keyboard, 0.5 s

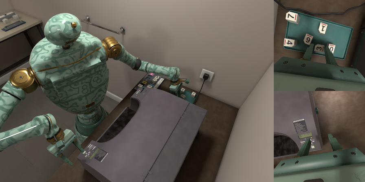R -292 772 305, 44 85 -29, -55 0 -83, 60. L 293 982 839, 29 94 -20, -55 -1 -84, 38. Base. Camera 1041, -1 74 67, 100 2 0

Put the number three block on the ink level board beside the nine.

L> a2 f28 s2 i1
